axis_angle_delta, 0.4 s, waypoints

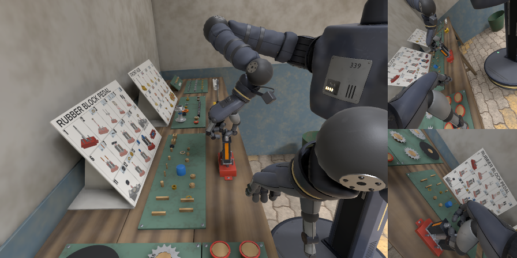R 457 -88 116, -2 -16 -99, 99 -10 0, 5, tips 18 32 107, 18 61 107, 6 43 74, -10 41 66, -22 39 59. L 496 264 141, 1 0 -100, 11 99 0, 96, tips 15 12 123, 21 -106 124, 4 -106 125, -13 -107 122, -28 -104 102. Base. Camera 708 494 447, -24 -87 -42, -95 30 -7

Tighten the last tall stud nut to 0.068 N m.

right position: -0.7 1.4 0.0; rotation: 0.88 -0.25 -0.40 0.3; gripper: 0.5; thumb: 0.0 0.0 0.0; index: -0.1 0.0 0.0; middle: 0.0 0.0 0.0; ring: 0.0 0.0 0.0; little: 0.0 0.1 -0.1
left position: 0.0 0.1 0.0; rotation: 0.93 0.26 -0.25 0.1
base: 0.0 0.0 -0.1
